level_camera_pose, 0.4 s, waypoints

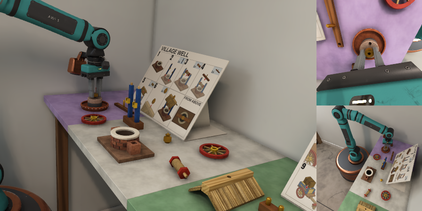R -233 335 1214, 0 100 -1, -64 -1 -77, 25. Camera 396, 2 29 96, 100 -8 0
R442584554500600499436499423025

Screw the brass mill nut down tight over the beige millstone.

R442583554500600500401500516000
